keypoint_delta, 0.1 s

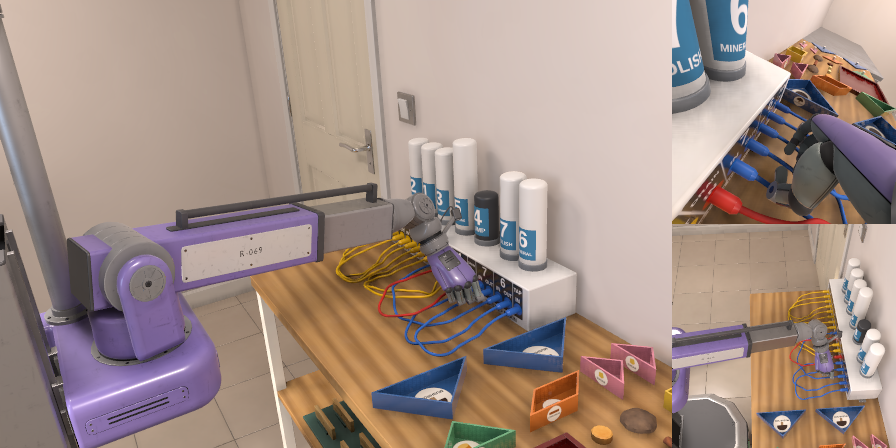R 214 730 1265, 20 95 23, 42 13 -90, 5, tips 18 30 104, 18 65 105, 6 36 86, -9 32 78, -19 32 71. Base. Camera 767, -4 38 92, 99 11 0

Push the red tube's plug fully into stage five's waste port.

R493492498503501496498500505t500502499i500497499m500500500r500499500l500500501 B500500500
